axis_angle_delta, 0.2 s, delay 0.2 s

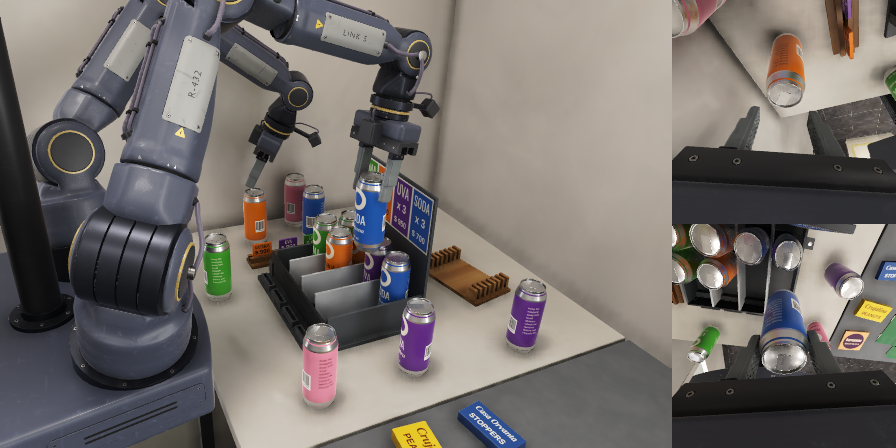R 477 -109 1109, -21 -2 -98, 10 -100 0, 52. L 459 300 990, -34 25 -91, -60 -80 0, 55. Base. Camera -62 -770 1467, 52 73 -45, 83 -56 4

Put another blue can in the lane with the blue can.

right position: 0.0 0.0 -0.9; rotation: 0.79 -0.40 0.47 0.6; gripper: 4.6
left position: 0.0 0.0 -0.3; rotation: 0.62 -0.30 0.72 0.2
base: 0.0 0.0 0.0
